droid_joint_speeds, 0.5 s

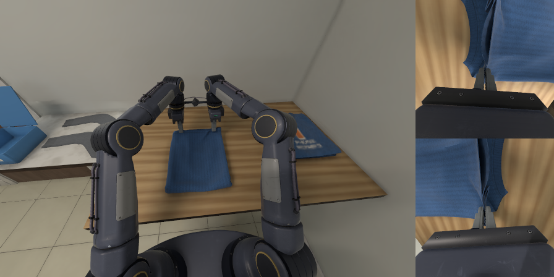R joints -13 52 12 46 -26 95 -67, 590 -97 85, -9 0 -100, 100 0 -9, 4. L joints -17 55 7 42 -23 96 -67, 595 70 85, -9 0 -100, -100 0 9, 3. Torso joints 339. Base. Head -6 45. Camera 55 -9 555, 70 -7 -71, -11 -99 0

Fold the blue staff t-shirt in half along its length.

[0.04, 0.24, -0.02, -0.24, 0.01, 0.10, -0.08, 0.99, 0.05, 0.25, 0.00, -0.27, 0.02, 0.11, -0.08, 1.00, 0.000, 0.000, 0.000, 0.000, 0.00, 0.00]
